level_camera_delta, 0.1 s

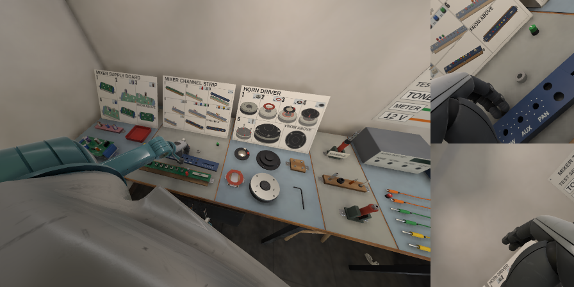R 478 193 83, -82 -10 57, 57 -2 82, 96, tips 15 -12 123, 21 106 124, 4 106 125. L -168 622 431, 0 100 0, -30 0 -96, 51, tips 15 -13 124, 24 -79 125, 6 -80 125. Base. Head 35 50. Camera 641, 0 77 64, 100 0 0

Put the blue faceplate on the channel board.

R500500500 L500503500500500500492t500496500i500505500m500504500 E500500
